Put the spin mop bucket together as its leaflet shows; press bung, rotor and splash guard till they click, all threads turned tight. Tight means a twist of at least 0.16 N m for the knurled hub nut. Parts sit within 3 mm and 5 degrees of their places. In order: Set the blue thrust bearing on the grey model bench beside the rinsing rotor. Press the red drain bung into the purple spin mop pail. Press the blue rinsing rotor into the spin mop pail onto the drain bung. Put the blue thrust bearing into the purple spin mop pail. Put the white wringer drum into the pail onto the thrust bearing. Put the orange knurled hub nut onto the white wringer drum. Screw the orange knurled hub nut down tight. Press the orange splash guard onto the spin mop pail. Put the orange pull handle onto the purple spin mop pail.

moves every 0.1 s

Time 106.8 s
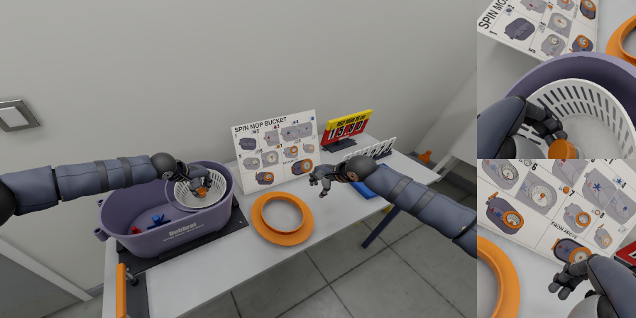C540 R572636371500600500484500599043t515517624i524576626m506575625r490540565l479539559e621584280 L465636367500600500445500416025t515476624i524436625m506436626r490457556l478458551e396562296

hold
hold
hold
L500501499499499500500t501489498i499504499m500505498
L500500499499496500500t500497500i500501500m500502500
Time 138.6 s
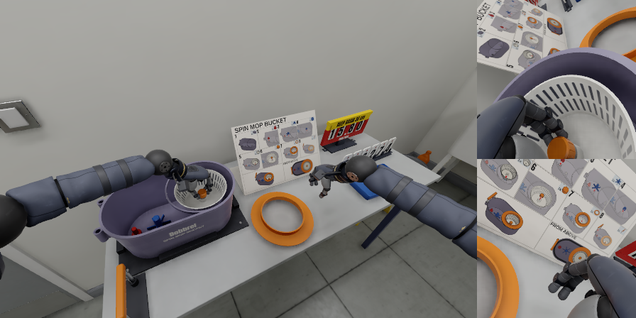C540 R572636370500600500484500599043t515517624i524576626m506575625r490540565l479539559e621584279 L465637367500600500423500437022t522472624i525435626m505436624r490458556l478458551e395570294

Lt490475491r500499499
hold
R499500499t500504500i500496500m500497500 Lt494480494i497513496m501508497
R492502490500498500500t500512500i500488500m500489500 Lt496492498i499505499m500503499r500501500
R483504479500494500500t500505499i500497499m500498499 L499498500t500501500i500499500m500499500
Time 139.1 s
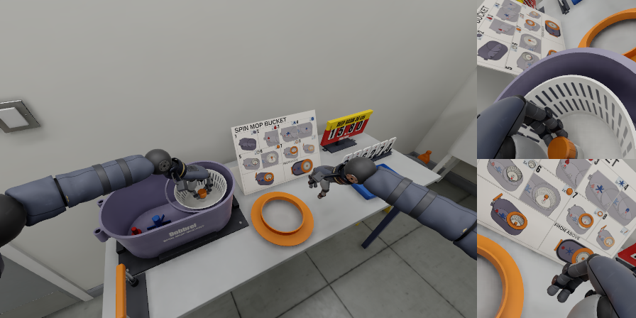C540 R570636368500600500482500598030t515524625i524569626m506569626r490540565l479539559e622584279 L465637366500600500422500437023t522473624i525434626m505435624r490457556l478458551e395570294

R476509468500491499500t500501500i500497500m500498500 L499488499500500500500t499502500i500498500m500498500
R471513461500489500500t500504500i500496500m500496500 L499477499t499503500i500497500m500497500
R468515458500488500500t500503500i500495500m500496500 L499472499500497500500t500504500i500497500m500497500
R468514459500488500500t500504500i500496500m500495500 L497474498500493500500t497508500i500490499m500491500r500500503l500500503
R474510467499491500500t500504499i499497499m500498499 L491477497500488500500t495507500i499492499m501492500r500501503l500501503
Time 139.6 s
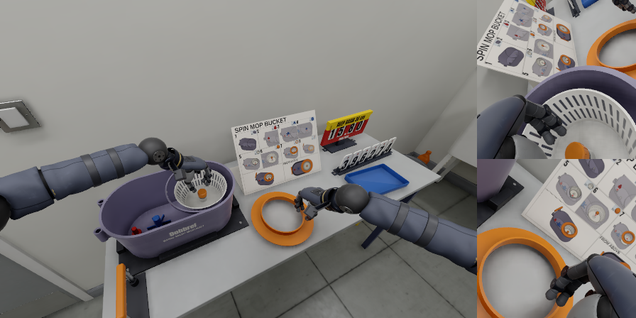C540 R554643347500600500462500593023t515528624i524565626m506565625r490540565l479539559e624585273 L464625366500600500427500432038t521479624i525426626m505428625r490458557l478459552e393565294

R481506476499493500500t501509498i499495499m500496499r500501498l500501498 L485480495500485500500t495505500i499495499r500502507l501502506e486482491
R489502487t500501500i500499500m500499500r500500501l500501500 L479483493500483500500t496502501m501498501r500500504l501501503
R496500495t500504499i500498499m500498499r500500499l500500499 L476486492500483500500t498501500r500500503l501502503
Rt500496502i500503501m500501501r500500502l500500501 L475489492499483500500r500500502l501501503
Rt500497501r500500501 L474489492499483500500t499500500r500500502
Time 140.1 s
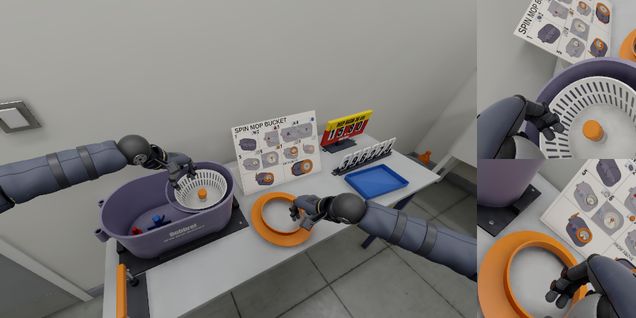C540 R550645342500600500458500591017t515531624i523563625m506563625r490540565l478539559e624586271 L452618362500600500452500412044t516483624i524423625m506424626r490459563l479461558e384558287

Rt500497501 L474491491500483500500r500500502
L474492491500483500500r500500502l500500501
L474494491500483500500
L474495492500484501500e489493487
Re501498501 L479497493500487501500
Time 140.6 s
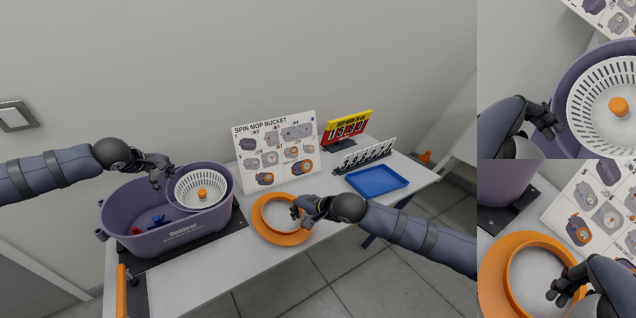C540 R551644342500600500458500591020t515529624i523564626m506564625r490540566l478540559e624586272 L438613358500600501481500402044t515483625i524423625m506424626r490459566l479461559e377555278

L485498495500491500500
L492499497499495500500
hold
hold
hold
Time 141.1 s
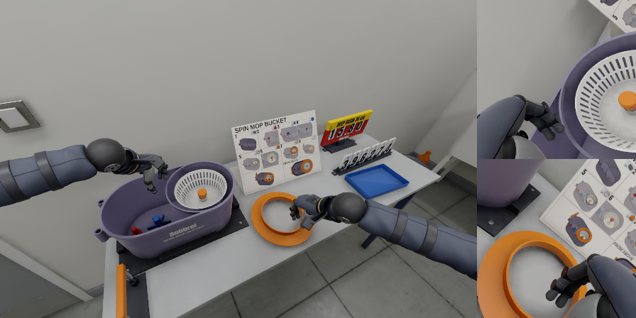C540 R550644342500600500458500591020t515529624i523564626m506564625r490540566l478540559e624585272 L435613356500600500488500401044t515483625i524423625m506424626r490459566l479461559e375554276

R500511500
R500523500500499501500
R500531500
R500532501
R500528500
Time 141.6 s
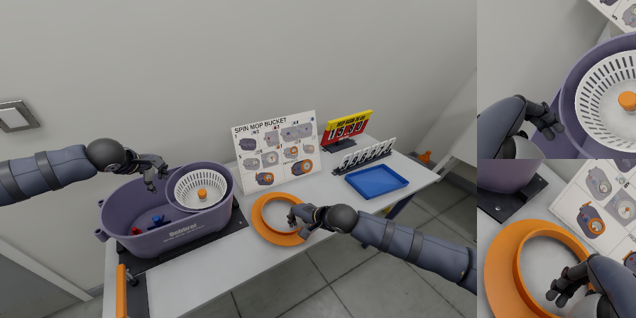C540 R550658343499600499457500590020t515529624i523564626m506564625r490540566l478540559e622590271 L435613356500600500487500401044t515483625i524423625m506424626r490459566l479461559e375554276

R500522499
R500512500 L500500500
hold
hold
hold
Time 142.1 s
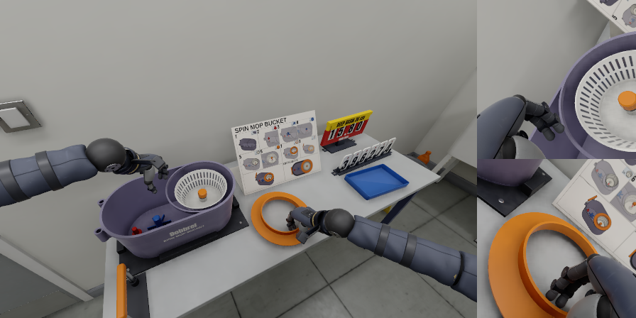C540 R550661343499600500457500590020t515530624i523564626m506564625r490540566l478540559e621593271 L435613357500600500487500401044t515483625i524423625m506424626r490459566l479461559e375554276

Rt500503500i500495500m500496500 Lt500501500m500499500
Rt500505500i500494500m500495500
Ri500493500m500495500
Rt500504500i500493499m500495500
Rt500505500i500493500m500495500
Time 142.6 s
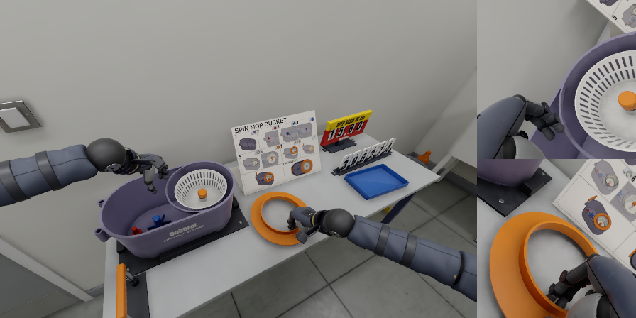C540 R550661343499600500457500590011t515532625i524558626m506558626r490540566l478540559e621593271 L435613357500600500487500401045t515484625i524423625m506423626r490459566l479461559e375554276

Rt500506500i500498500m500499500
Rt500507499i500499499
Rt500509499
Rt500510499m500500499
Rt500510499
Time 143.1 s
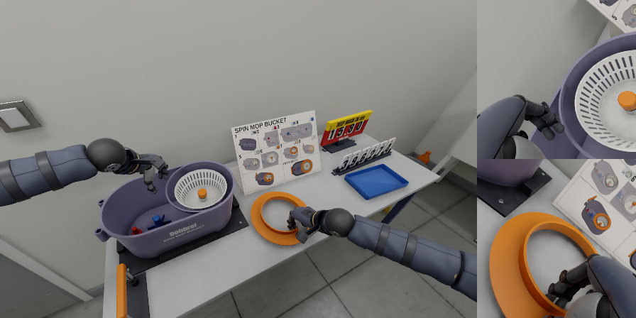C540 R550661343500600500457500590010t515533626i524558626m506559626r490540566l478540559e621593271 L435613357500600500487500401045t515484625i524423625m506423626r490459566l479461559e375554277

Rt500512496i499494498m500495498
Rt503530487i497485495m499486494r500500498l501500498
Rt506544474i495477489m499479488r500500497
Rt507543471i494476487m498478486l501500497
R501501499r500500497
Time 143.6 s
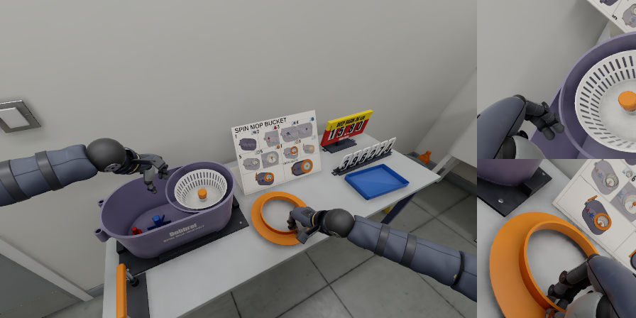C540 R550662343499600500457500590000t515542623i524555625m506556624r490540563l479540557e621593271 L435613357500600500487500401045t515484625i524423625m506423626r490459566l479461559e375554276

R500491499r500500497l500500498 L503497505500504500500
R500476499t507541472i494476488m498478487r500500497l500500498 L505493512500509500500
R500460500r500500497l500500498 L508490519500513500500
R500450500501499500500 L510489523500516500500
R498446501502497500500t507539474i495474486m498477486r500501497l500501498 L512487526500517500500
